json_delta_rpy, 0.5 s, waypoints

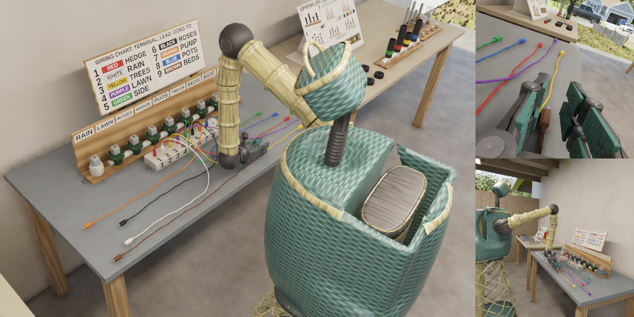R 521 -450 58, -6 -95 -31, -100 6 0, 27. Base. Camera -266 944 1355, 41 -64 -65, -82 -58 5

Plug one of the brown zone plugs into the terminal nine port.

{"arm": {"position": {"x": 0.7, "y": 1.5, "z": -25.4}, "rotation": {"roll": 0.1, "pitch": 0.2, "yaw": 0.0}}, "base": {"forward": 0.0, "left": 0.1, "turn_left": 0.0}}
